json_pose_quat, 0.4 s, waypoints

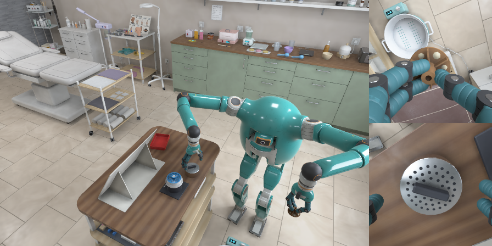R 451 -295 890, 1 0 -100, 94 -33 1, 107, tips 0 -62 146, 12 61 147, -12 61 147. L 518 299 999, -1 0 -100, 29 96 -1, 4, tips 0 12 145, 12 -9 147, -12 -9 146. Base. Camera 1335 283 1929, -66 -48 -58, -58 81 -1
{"right": {"position": [0.451, -0.295, 0.890], "rotation": [0.005, 0.815, 0.580, 0.004], "gripper": 0.107, "thumb": [0.000, -0.062, 0.146], "index": [0.012, 0.061, 0.147], "middle": [-0.012, 0.061, 0.147]}, "left": {"position": [0.518, 0.299, 0.999], "rotation": [0.004, -0.146, -0.989, 0.002], "gripper": 0.004, "thumb": [0.000, 0.012, 0.145], "index": [0.012, -0.009, 0.147], "middle": [-0.012, -0.009, 0.146]}, "base": [0.000, 0.000, 0.000]}

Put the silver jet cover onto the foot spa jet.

{"right": {"position": [0.450, -0.302, 0.835], "rotation": [0.001, 0.815, 0.579, 0.003], "thumb": [0.000, -0.063, 0.146], "index": [0.012, 0.062, 0.147], "middle": [-0.012, 0.062, 0.147]}, "left": {"gripper": 0.000, "thumb": [0.000, 0.000, 0.140], "index": [0.012, 0.003, 0.141], "middle": [-0.012, 0.000, 0.142]}}
